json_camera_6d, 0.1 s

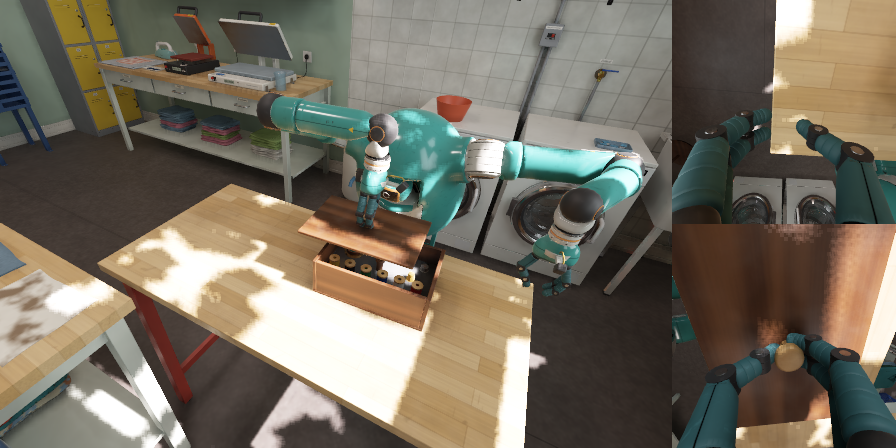R 84 -10 858, -7 84 54, -42 46 -78, 6, tips 0 -11 144, 12 11 146, -12 14 146. L 497 151 820, -3 81 59, -89 -28 35, 27, tips 0 22 145, 12 -21 146, -12 -22 146. Base. Camera 679, 3 -81 -58
{"right": {"position": [0.084, -0.010, 0.858], "rotation": [0.906, 0.282, -0.315, -0.416, 0.463, -0.782], "gripper": 0.006, "thumb": [0.000, -0.011, 0.144], "index": [0.012, 0.011, 0.146], "middle": [-0.012, 0.014, 0.146]}, "left": {"position": [0.497, 0.151, 0.820], "rotation": [-0.445, 0.514, -0.733, -0.895, -0.283, 0.346], "gripper": 0.027, "thumb": [0.000, 0.022, 0.145], "index": [0.012, -0.021, 0.146], "middle": [-0.012, -0.022, 0.146]}, "base": [0.000, 0.000, 0.000]}

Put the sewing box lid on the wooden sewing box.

{"right": {"position": [0.099, 0.005, 0.859], "rotation": [0.905, 0.282, -0.320, -0.420, 0.459, -0.783], "gripper": 0.000, "thumb": [0.000, 0.011, 0.131], "index": [0.012, -0.007, 0.137], "middle": [-0.012, -0.007, 0.136]}, "left": {"position": [0.496, 0.150, 0.820], "rotation": [-0.445, 0.514, -0.733, -0.895, -0.283, 0.345], "gripper": 0.027, "thumb": [0.000, 0.023, 0.145], "index": [0.012, -0.022, 0.146], "middle": [-0.012, -0.022, 0.146]}, "base": [0.000, 0.000, 0.000]}
